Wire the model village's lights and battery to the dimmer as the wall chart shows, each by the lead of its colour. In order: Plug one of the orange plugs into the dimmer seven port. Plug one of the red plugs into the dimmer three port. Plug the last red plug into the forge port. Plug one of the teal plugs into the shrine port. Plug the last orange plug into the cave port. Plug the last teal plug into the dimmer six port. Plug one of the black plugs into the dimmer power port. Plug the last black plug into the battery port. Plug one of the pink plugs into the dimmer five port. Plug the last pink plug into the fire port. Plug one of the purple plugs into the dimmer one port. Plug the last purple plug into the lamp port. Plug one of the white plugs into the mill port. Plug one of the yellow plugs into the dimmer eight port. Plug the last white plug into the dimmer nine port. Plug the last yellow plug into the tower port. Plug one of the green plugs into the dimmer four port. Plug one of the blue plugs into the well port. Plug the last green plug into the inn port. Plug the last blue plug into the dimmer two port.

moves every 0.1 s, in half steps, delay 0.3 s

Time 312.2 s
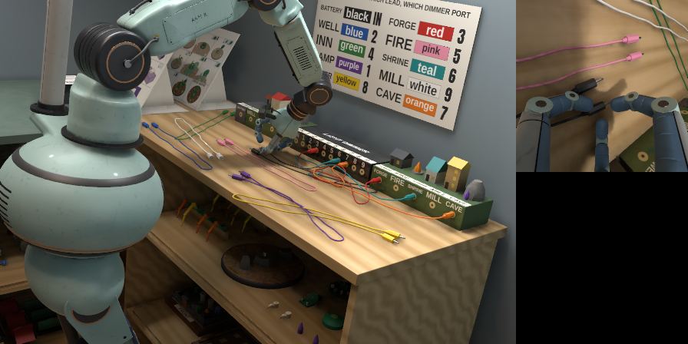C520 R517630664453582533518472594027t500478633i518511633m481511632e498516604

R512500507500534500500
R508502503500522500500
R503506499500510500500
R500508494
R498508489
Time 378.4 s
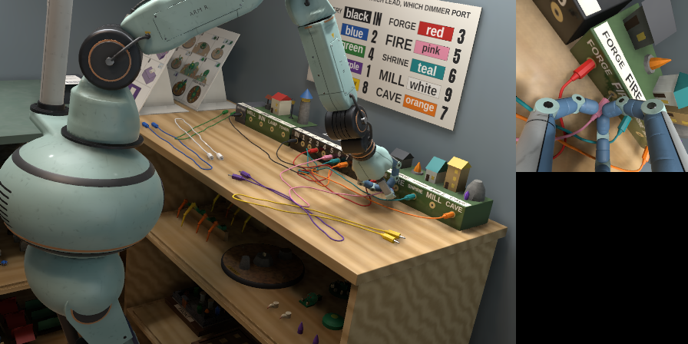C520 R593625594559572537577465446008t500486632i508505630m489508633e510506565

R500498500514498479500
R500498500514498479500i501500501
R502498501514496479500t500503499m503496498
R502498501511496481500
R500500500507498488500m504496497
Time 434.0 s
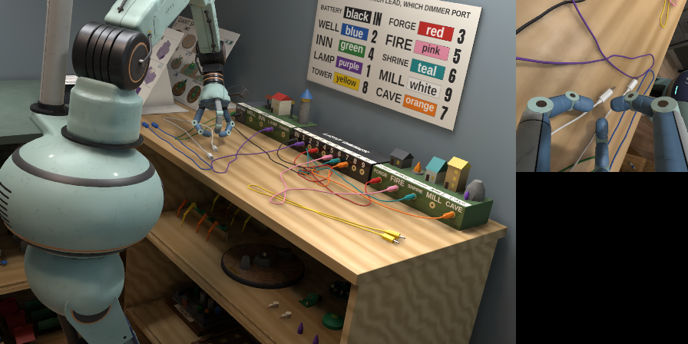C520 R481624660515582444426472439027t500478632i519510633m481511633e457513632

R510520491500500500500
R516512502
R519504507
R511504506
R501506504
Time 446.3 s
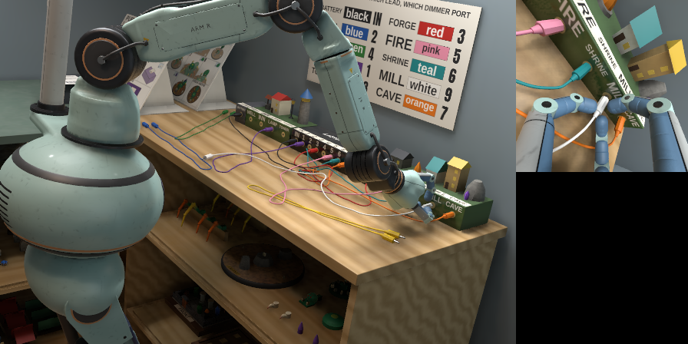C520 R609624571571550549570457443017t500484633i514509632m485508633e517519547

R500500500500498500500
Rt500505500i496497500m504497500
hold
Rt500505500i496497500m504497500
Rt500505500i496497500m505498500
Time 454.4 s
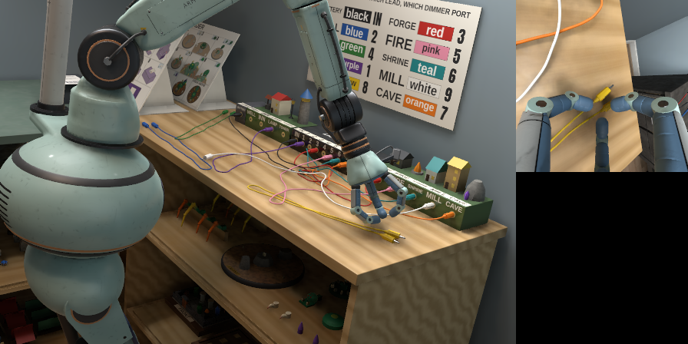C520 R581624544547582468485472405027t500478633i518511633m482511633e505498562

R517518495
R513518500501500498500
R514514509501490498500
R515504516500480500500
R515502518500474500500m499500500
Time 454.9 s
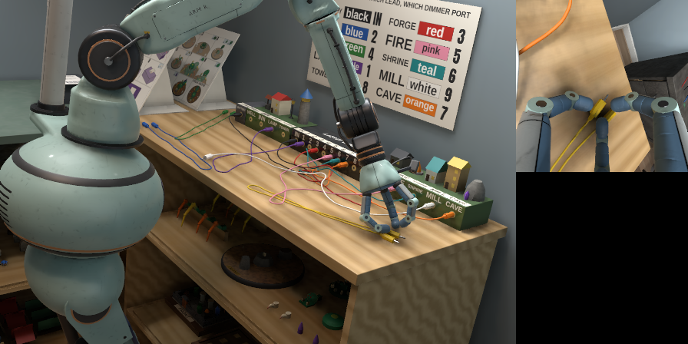C520 R587629542541582460468471409027t500478633i518511633m482511633e510505563

R511502517500474500500
R504504508500484500500
R497506501
R494508498
R491508497
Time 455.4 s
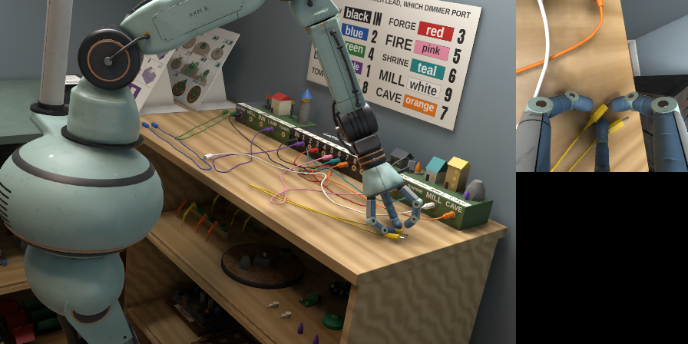C520 R590630546547582468486471405027t500478633i518511633m481511633e511506563

hold
hold
Rm497499501
hold
Rt500505500i496497500m502497501
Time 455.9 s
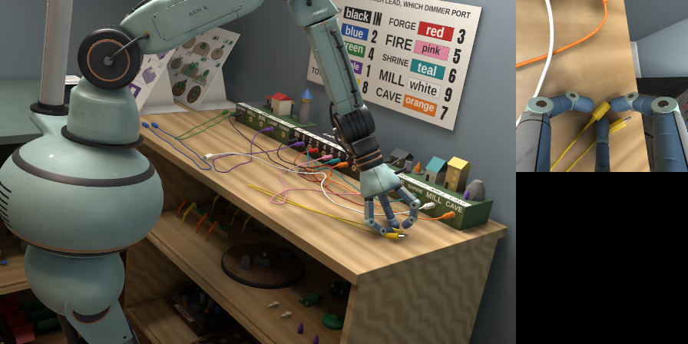C520 R589631546548582469486472405026t500479633i518511633m483511632e510506562

Rm503497501
Rt500505500i496497500
Rt500504500i495497500m503497500
Rt500504500i495498500m504496500
Rt500504500i495498500
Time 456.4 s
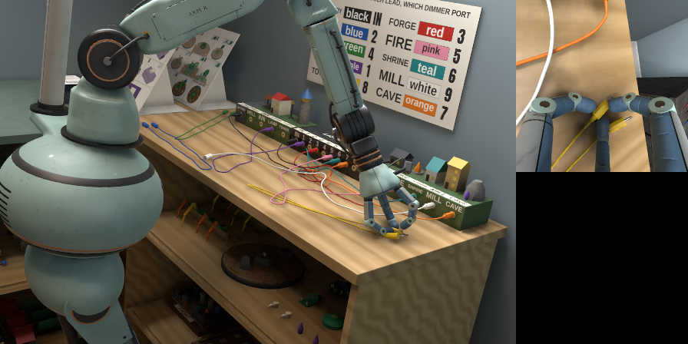C520 R588631546548582469486472405021t500482632i516509633m485510632e510506562

Rt500504500i495497500m504496500
Rt500501499i498498498m501498498
Rt500503497i495497496m505496496
Rt500504497i494496496m506495496
Rm506495496
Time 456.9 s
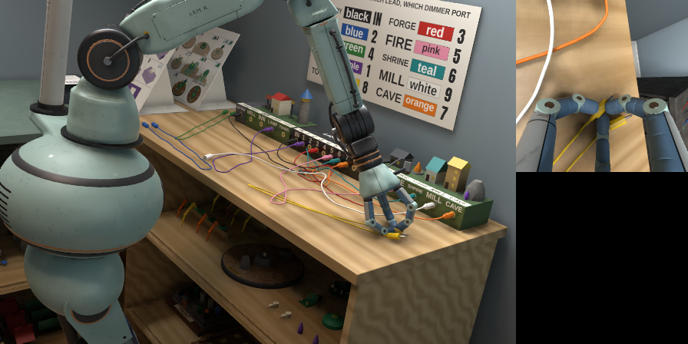C520 R588631546548582469487471405011t500486633i511507633m488508634e510506562

R502496501t500505497i495497498m507494496
R502488501t500506497i495497498m507494495
R500478500t500505497i497499499m506495495
R501472498m505495496
R501474498i499500500
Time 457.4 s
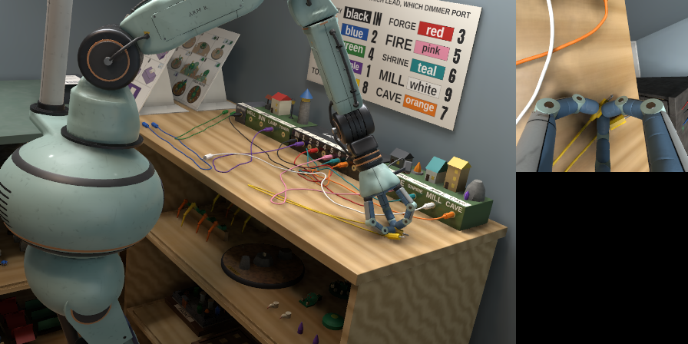C520 R588630546548582469487471405008t500486633i507504630m489508633e510506562

R500476500
R500486500
hold
R500500500
hold
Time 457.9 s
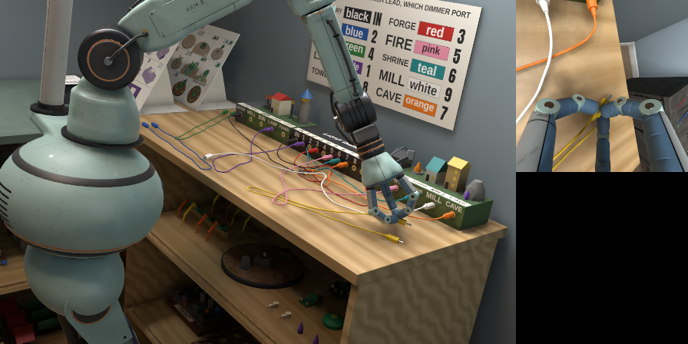C520 R589624546548582469486472405007t500486633i506503629m489509634e507501562

R499498502
R498488506
R495474513500498500500
R489460526497494497500
R484452539493490495500
R479454552492480493500
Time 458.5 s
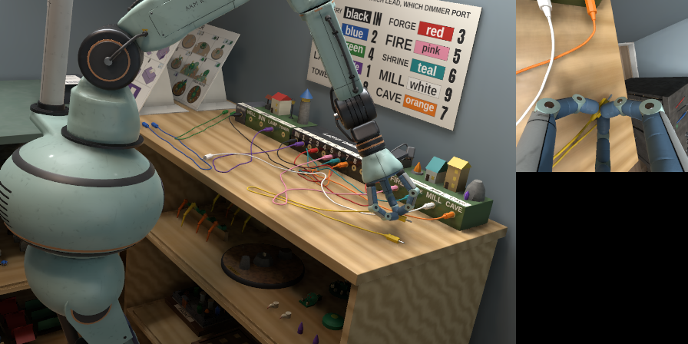C520 R588622547548582469487472405007t500486633i506503629m489509634e506500562

R476460561489472490500
R474468567490468488500
R475474570492466487500
R474480565498466487500
R474486565502466488500
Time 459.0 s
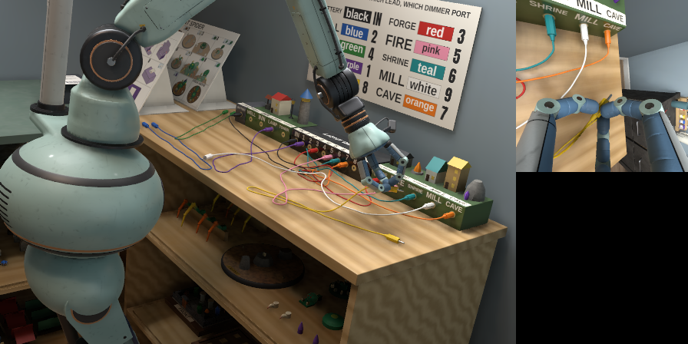C520 R583610560559576472501465406007t500486633i506503629m489509634e498491567

R476490566506466489500i498499500m506494495
R475496568509464493500t500506496i498499499
R475500568515464495500i497499499m507494494
R476506566518466498500
R476512566518466502500
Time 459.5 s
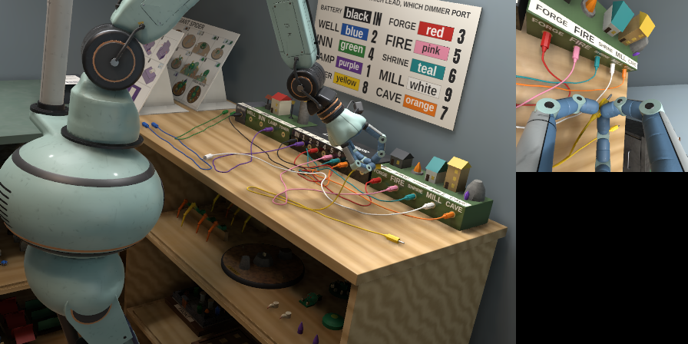C520 R577605579573568494526464411007t500486633i506503630m489509634e491485572

R476516566519466505500i498499499
R477522564523466508500
R477526564521464512500
R479532565520464516500
R481538563519464518500
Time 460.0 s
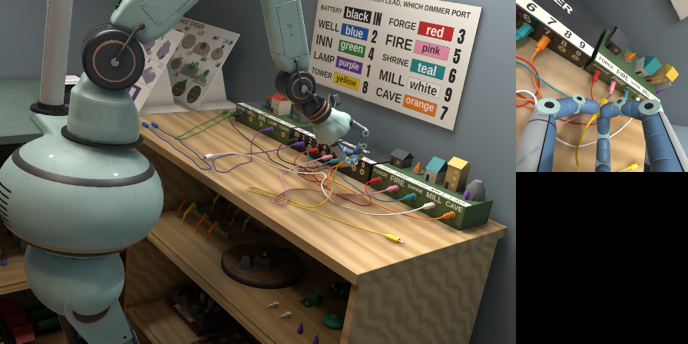C520 R570607596571567524551476417006t500487633i505503629m489509633e491485572

R488540555515470516500
R497542548512476515500
R512542536507484509500
R523538525
R522528516t500505497i499499500m506494495
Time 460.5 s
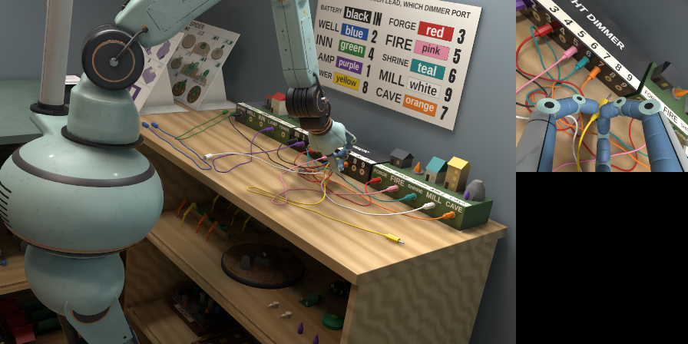C520 R564617616547568556577499436006t500487633i505503629m489509633e498493572

R515518512i500500501m505495496
R509510505
Ri499500501
Rm505494496
hold
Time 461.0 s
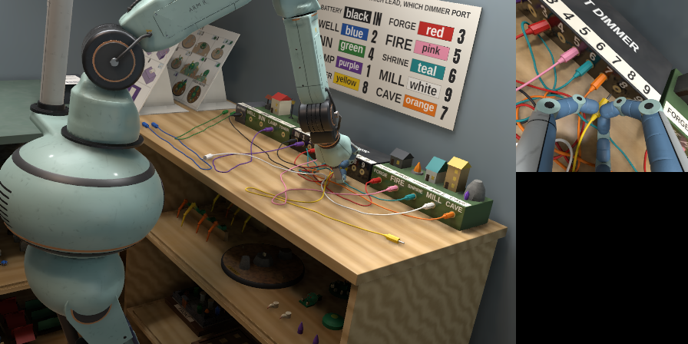C520 R568625621542568560580503440006t500487633i505503629m490509633e505502575

hold
R507498505500502500500
R512494507497504501500
R512496507497504501500
R511498506
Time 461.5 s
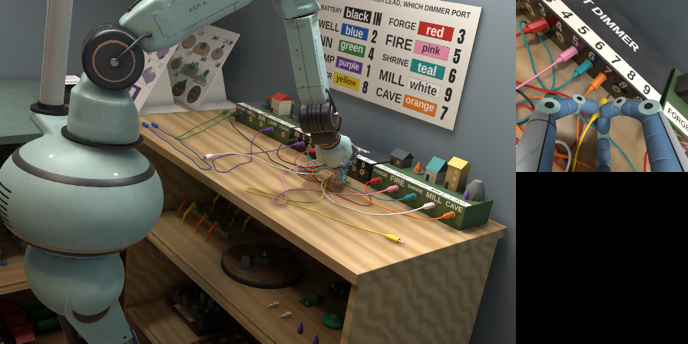C520 R568625621543568559580503440006t500487633i505503630m489509634e506503575

R509500505
R505500504501500498500
R501502503507502492500
R499502502512502483500
R500500500514504479500
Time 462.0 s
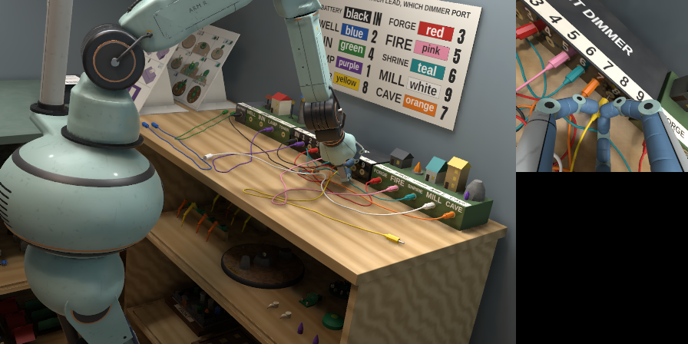C520 R571624623543569558579502438006t500486634i505503630m489509634e505503576

R500500500514504479500
R502500501512504479500
R502500501512504479500
hold
R502500501504500495500t500506497i498499499m507493495
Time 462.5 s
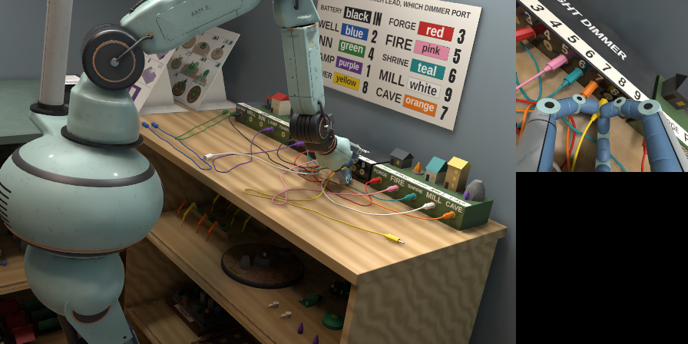C520 R571624623555555563577497436006t500486634i505503630m489509634e508507576

Ri499499499m506494495
R500502500500500500500i498499499m507493495
Rt500507496i498499498m508493494
R501500503t500506496m507493494
hold
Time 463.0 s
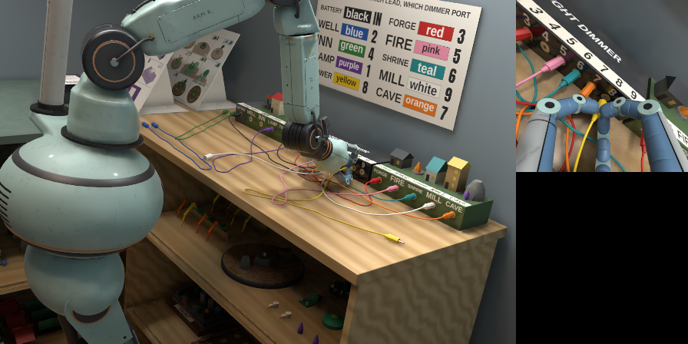C520 R572624623560547565576494435006t500487634i505503630m489509634e510510577

Ri498499499
Rt500507496i497498499m508492494
Rt500508495i496498498m509492493
R505502504
Ri496498497
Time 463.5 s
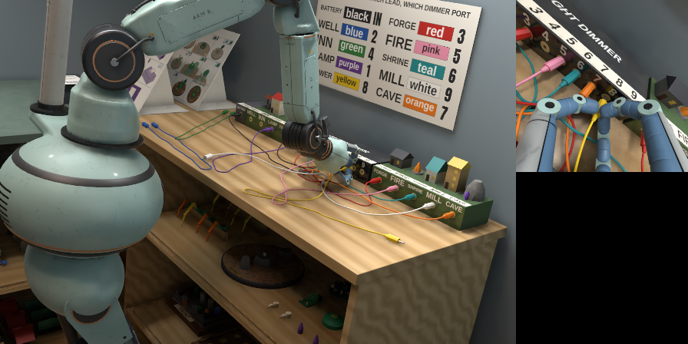C520 R571624623560548565575494435006t500487634i505503630m489509634e510510577

R507500505
R506500506
R506500506
hold
R503500503
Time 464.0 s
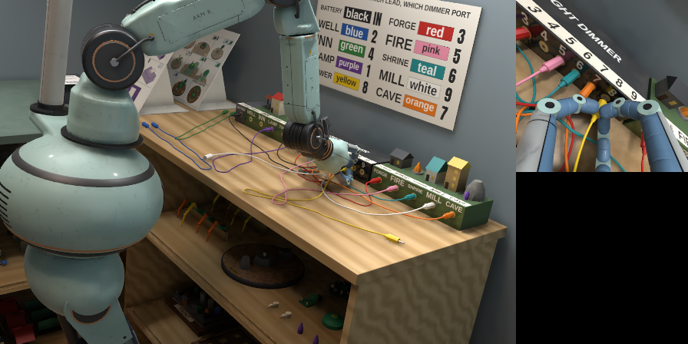C520 R572624624560548565575494435005t500487634i504502629m489509634e510510577

hold
hold
R502500501i498499499
R500500500t500503497i503502502m504495496
Rt500499498i509505503m499498498
Rt500497499i510506504m497499499
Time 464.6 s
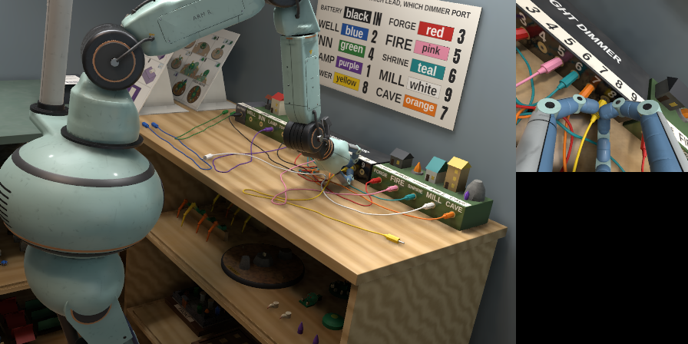C520 R572624624560548565575494435005t500487634i504502629m489509634e510511577

Rt500497499i509505503m496499499
Rt500497499m496499499
Ri502501500
R498500499t500499500m499500500
R491500495t500501501
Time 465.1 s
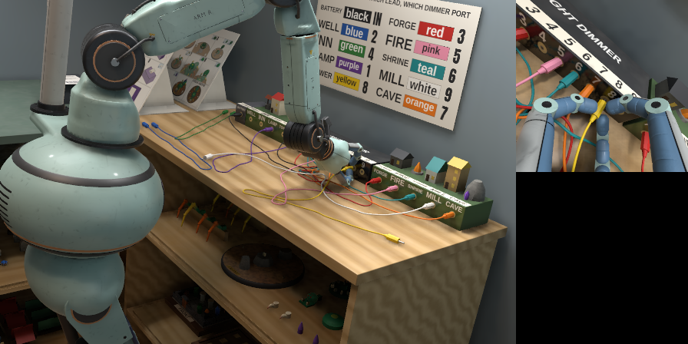C520 R572624624560547565575494435015t500484633i513508633m486508633e510511577

R487500489m501500500
R486502491501496498500m501500500
R491504495503492499500
R496504499503494499500
R498502499
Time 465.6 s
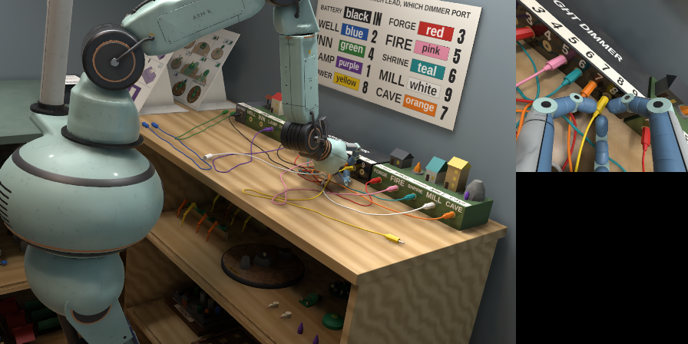C520 R570624623560547565576494435017t500484633i514508632m485508632e510510577

hold
Rt500505499i496498500m504498500
hold
Rt500505500i496498500m504497500
Rt500504500i496497500m504497500
Rt500504500i496497500m504497500
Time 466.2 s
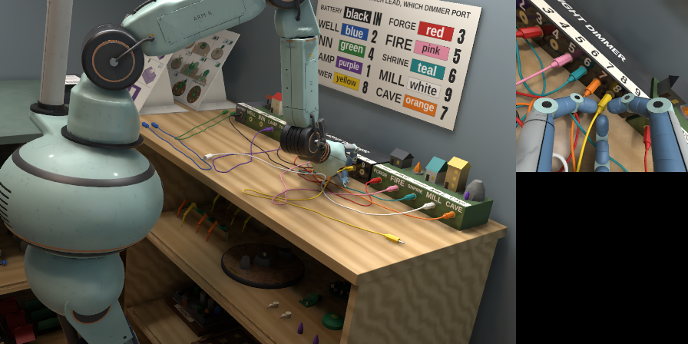C520 R569625622558546567578494437015t500485633i514508632m487508632e511511575

Rt500504500i496497500m504498500
Rt500499500i496498500m500500499
Ri496498500m500500499
Ri495498500
Ri495497500
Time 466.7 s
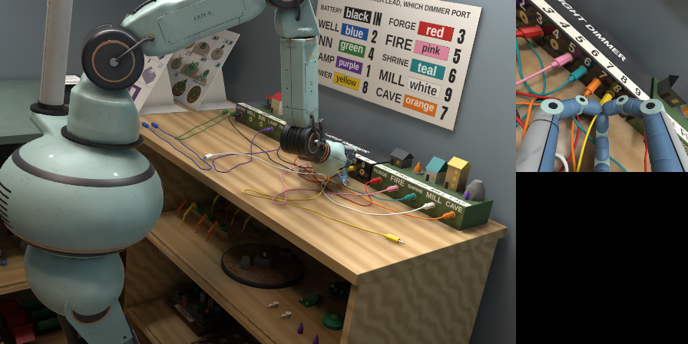C520 R569625622558546567578494437003t500490633i508504633m491506634e511511575

Ri495497500
Rt500503499i498499498m503498498
R501500503t500505497i496498495m506497496
R507500505i496498495
R514500509t500505497i495497496m507496496
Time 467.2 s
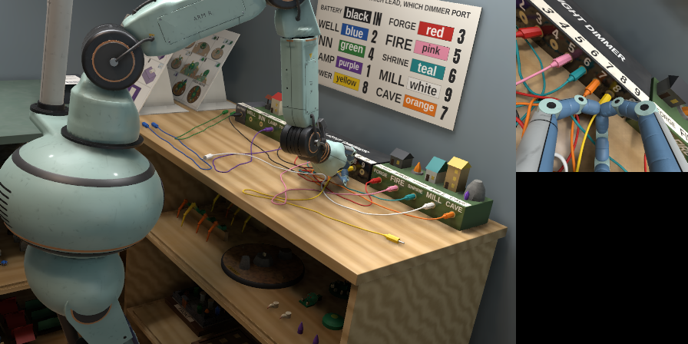C520 R569625622558546567578494437002t500488633i503502634m490506633e511511575

R515502512t500506497i495497496
R517502512t500507496i494497496m508495495
R519500513m509495494
R518498515t500506497i496498498m507496496
hold
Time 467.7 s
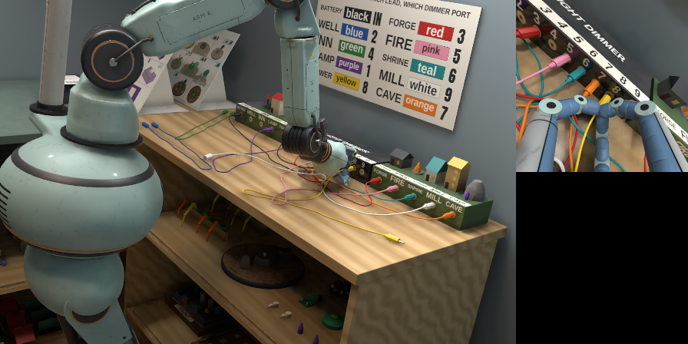C520 R570625623558546567578494437001t500489633i503501631m490506633e511512575

R517500512
hold
hold
Rt500505498m507496497
hold
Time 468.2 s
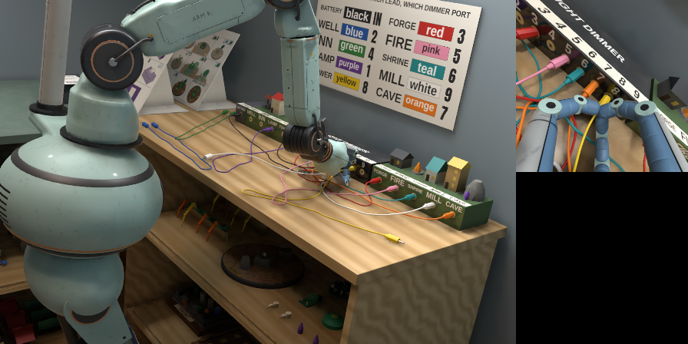C520 R571625623557547567578494437001t500488632i502501631m490506632e511511576

hold
R504502506
R499502502i497498499m506496497
R499502502t500501498i502501499m503498497
Rt500494500i510505501m496502499
Rt500490500i515508501m492504499
Ri515509502m491504501
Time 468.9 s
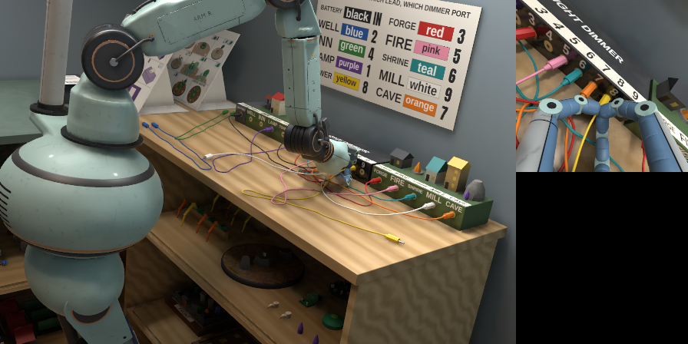C520 R571624623558546567578494437001t500489633i503502631m490506633e511511576

Rt500494500
Ri505503501m496502501
Ri501501500m496502500
Rt500498500
hold
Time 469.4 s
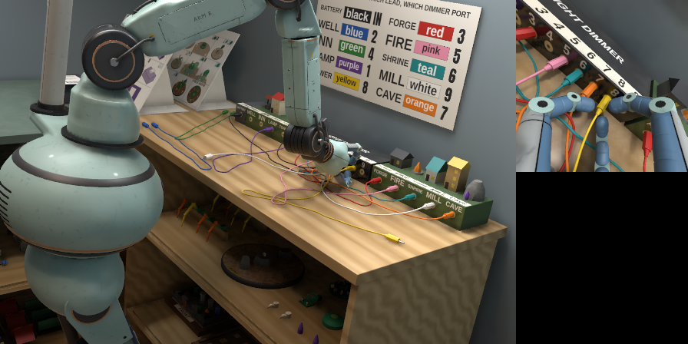C520 R571625624558546567578494437023t500480633i517510632m484510632e511512576

Rm496502501
R497502497
R491502495
R484498490m497501502
R481494487t500501500
R487496489m497499502
hold
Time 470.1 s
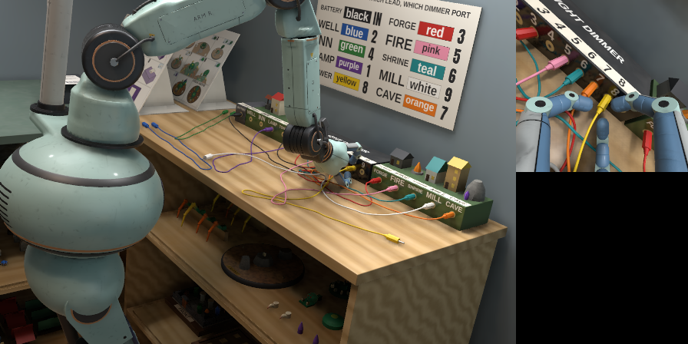C520 R571624623558546567578494438028t500478633i519511633m482512632e511511576

Rm500499500
Rm501499499
R498498499m502499499
R490492492
R479482482m502500499
